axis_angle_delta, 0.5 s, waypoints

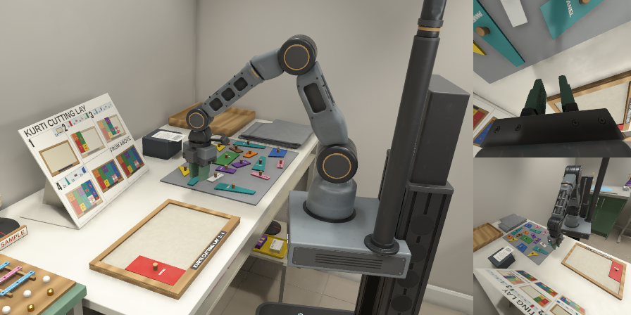R 466 -48 76, 0 1 -100, -85 53 1, 25. Base. Camera 255 1140 651, 7 -92 -39, -99 -10 5

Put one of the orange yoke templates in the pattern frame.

position: -1.1 -17.4 -0.2; rotation: -0.01 0.02 -1.00 33.7
base: 0.0 0.0 0.0
